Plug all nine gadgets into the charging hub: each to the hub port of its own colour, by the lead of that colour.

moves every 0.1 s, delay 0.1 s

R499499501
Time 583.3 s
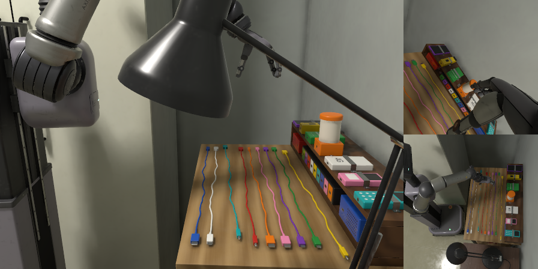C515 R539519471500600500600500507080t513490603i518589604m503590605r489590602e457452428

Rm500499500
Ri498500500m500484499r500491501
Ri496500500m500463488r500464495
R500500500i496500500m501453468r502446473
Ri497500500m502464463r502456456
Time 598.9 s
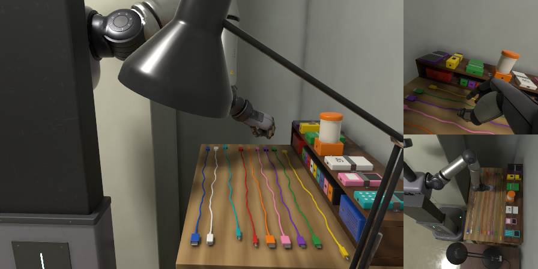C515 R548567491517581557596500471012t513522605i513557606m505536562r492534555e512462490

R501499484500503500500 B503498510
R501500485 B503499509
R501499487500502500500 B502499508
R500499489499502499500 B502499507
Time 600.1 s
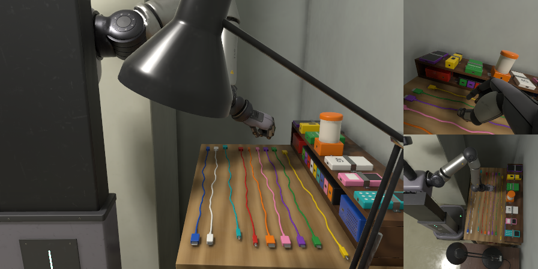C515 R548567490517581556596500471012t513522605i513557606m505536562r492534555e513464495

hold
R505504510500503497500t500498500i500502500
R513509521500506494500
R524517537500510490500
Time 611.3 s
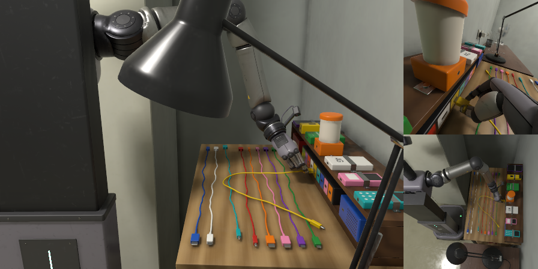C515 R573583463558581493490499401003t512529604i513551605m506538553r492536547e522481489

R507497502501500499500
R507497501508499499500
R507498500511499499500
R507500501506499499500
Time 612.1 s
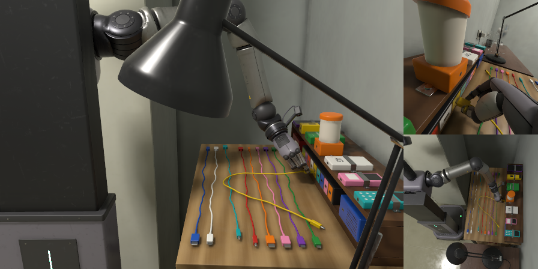C515 R573583463558581493489499401002t510530603i513552605m506538553r492537547e522482488

R506498502501499500500
R504497501504499499500
R502498500504499499500
R501499500
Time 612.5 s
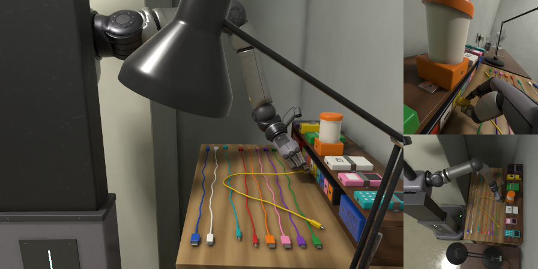C515 R573583463558581491489496401002t511530603i513552606m506538553r492537547e522482488

hold
hold
hold
R503500500504500499500i509464478
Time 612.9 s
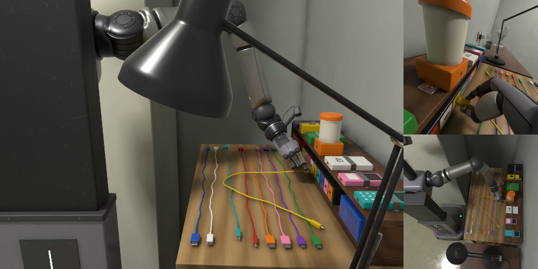C515 R573583463558581492490498401002t512530603i513552605m506538553r492537547e522481489

R505500501507500499500
R506501502503500500500
R507502502497500500500
R507503503492500500500
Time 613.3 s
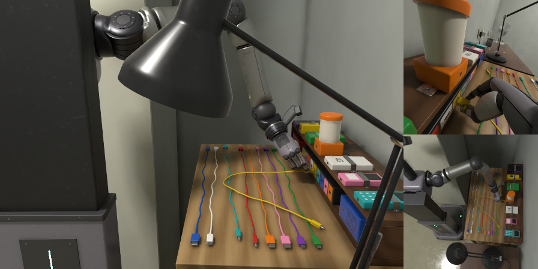C515 R574583463558581496489502401002t512530603i513552605m506538553r492537547e522480489

R507502503490500500500
R506500502496499500500
R506497501503499500500
R506497500509499499500
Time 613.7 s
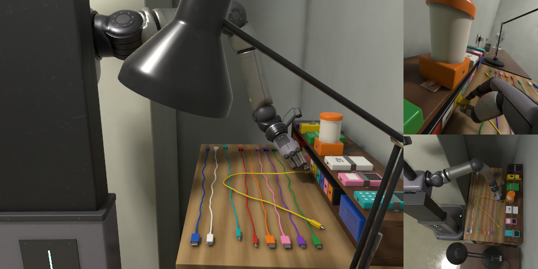C515 R574584463558581489489494401002t513530603i513552605m506538553r492537547e522483488

R506498500510500499500
R505501501505500499500t510532482
R505503502497500499500
R505503503492499500500
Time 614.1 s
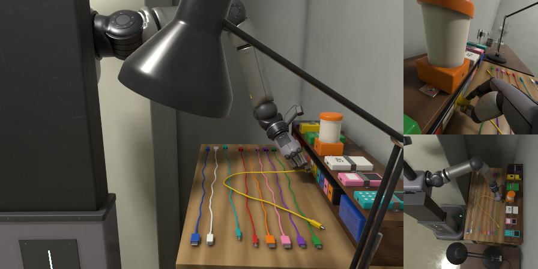C515 R574583463558581495489502401002t512530603i513552605m506538553r492537547e522481488

R506502503490499500500
R506501502496499500500
R505499501502500499500
R503499500505500499500
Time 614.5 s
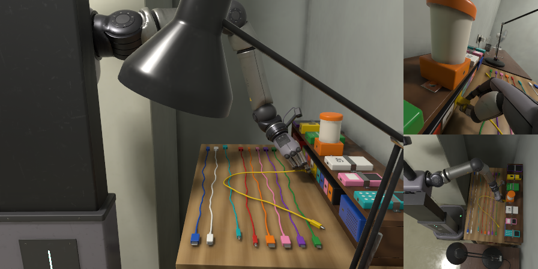C515 R574583463558581489489494401002t514530604i513552605m506538553r492537547e522483488

R500499500
hold
hold
hold
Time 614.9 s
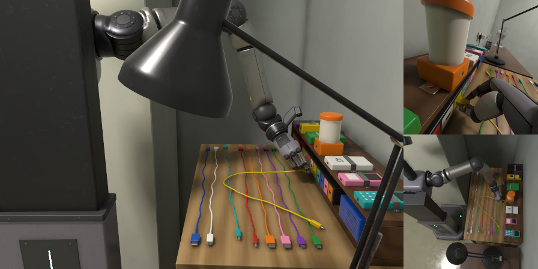C515 R574583463558581492489498401003t515529604i513552605m506538553r492537547e522482489

hold
R500499501t504518493i504480492
R499497501t499500500i500499500
R494488501t500499500i499501500
R489478503500498500500t499498500i495502500
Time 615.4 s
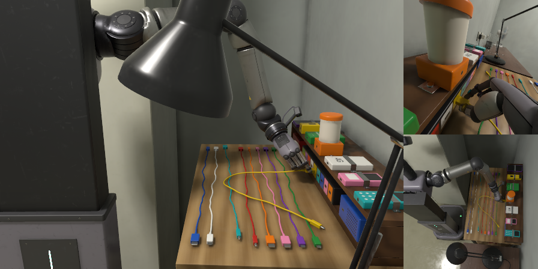C515 R574583463558581492489498401004t515528604i518553606m506538553r492537547e522481489

R481474515500491500500t500497499i498503499e486471517
R478475530500482500500t500495500m500499502r500499502
R478483549501470500500t499495500m500498503r500499504
R480491564501460500500t499497501m500499506r500499504
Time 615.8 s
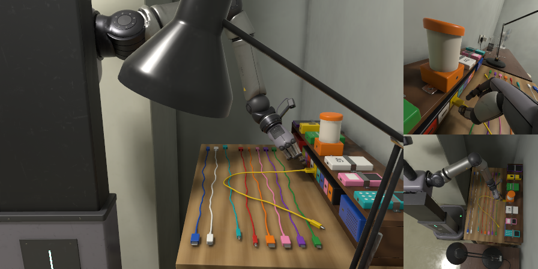C515 R570577467559581497497498400009t514525604i513556605m506537553r492536548e518474494

R484498572501454501500m500499506r500499504e488490516
R487502575501451501500m500500505r500499504e494496508
R493504574501450501500t499500500m500501503
R499506573501450500500i500499500m500500502r500499503
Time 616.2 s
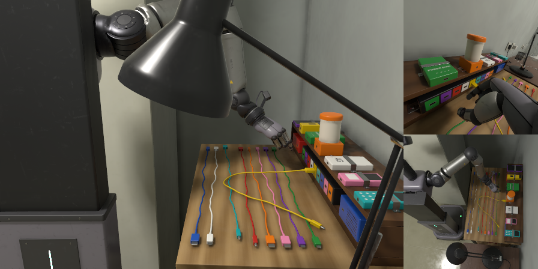C515 R565575489553581524542499409011t513522604i513557605m506535560r492535553e513469500

R505508571501450500500m500501501
R508509569501450500500m500501501
R509511564500455500500
R508513557500462500500
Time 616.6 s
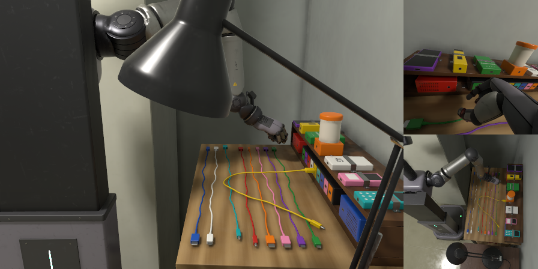C515 R565577513533581549583500444012t513522604i513557605m506536562r492534556e515471499

R506518546500474499500
R503521535
R501517521
hold
